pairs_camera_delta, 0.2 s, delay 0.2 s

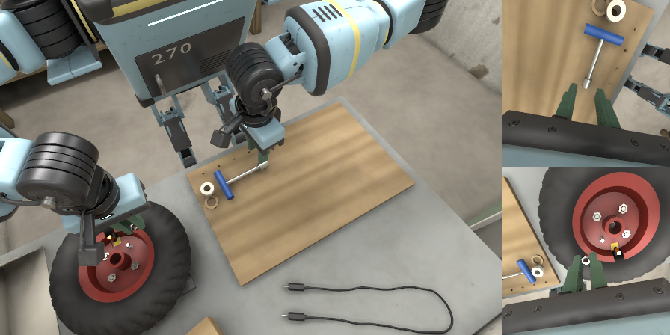R -215 104 521, 5 49 87, -90 40 -17, 12. L 14 -35 605, 5 49 87, -55 -72 43, 30. Base. Camera 620, -3 -49 -87

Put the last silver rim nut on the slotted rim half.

R: position x=-25 y=+34 z=+14 rotation rx=+0.2 ry=+4.1 rz=+7.1 grip=-12 | L: position x=-16 y=+10 z=+4 rotation rx=-0.4 ry=+1.8 rz=+4.3 | base forward=+0 left=+0 turn_left=+0.0
